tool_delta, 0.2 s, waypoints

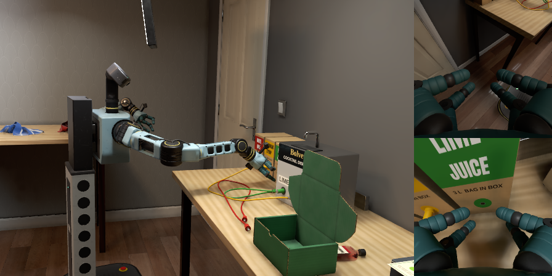R 315 480 1791, 76 57 31, 23 20 -95, 33, tips 19 -25 109, 19 25 109, -19 48 131, -19 -21 131. L -316 393 2364, 74 57 -36, -44 0 -90, 34, tips 19 25 110, 19 -25 109, -19 -21 131, -19 21 131. Base. Camera 546, 1 18 98, 100 -4 0

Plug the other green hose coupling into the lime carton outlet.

R490515468498501492499t500500500i500500499m500500500r500500500 L500500500501500500499t500500500i500500501m500499500r500501499 B500500500
